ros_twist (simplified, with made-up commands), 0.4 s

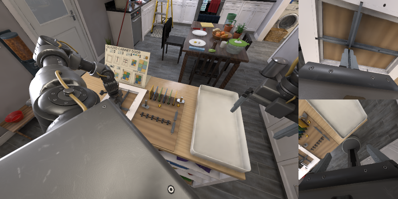R 457 -24 1305, 0 0 -100, 0 -100 0, 110. L 276 586 930, 2 -3 -100, 89 46 0, 4. Base. Head 48 50. Camera 102 58 1612, 43 48 -77, 74 -67 0

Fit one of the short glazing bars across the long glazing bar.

right_twist: {linear: {x: 0.000, y: 0.000, z: 0.000}, angular: {x: 0.00, y: 0.00, z: 0.00}}
right_gripper: {position: 0.110}
left_twist: {linear: {x: 0.005, y: 0.003, z: -0.010}, angular: {x: -0.02, y: -0.02, z: 0.02}}
left_gripper: {position: 0.000}
cmd_vel: {linear: {x: 0.000, y: 0.000}, angular: {z: 0.000}}
head: {pan: 0.00, tilt: 0.00}
